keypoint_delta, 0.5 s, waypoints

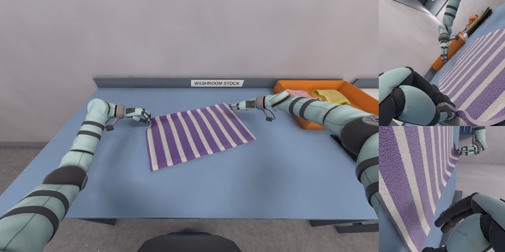R 249 441 529, -20 70 68, -98 -14 -14, 32, tips 13 17 104, 18 61 105, 4 62 105. L -199 448 435, 49 86 11, -84 50 -20, 0, tips 13 -35 105, 18 -42 105, 3 -40 106. Base. Head 0 36. Camera 1290, 0 74 67, 100 0 0

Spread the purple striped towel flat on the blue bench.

R524455494517511488507509496t500499500i500500500m500501500 L500500500500501501500501501t505462475i496527483m501513491 B500499500 E500499
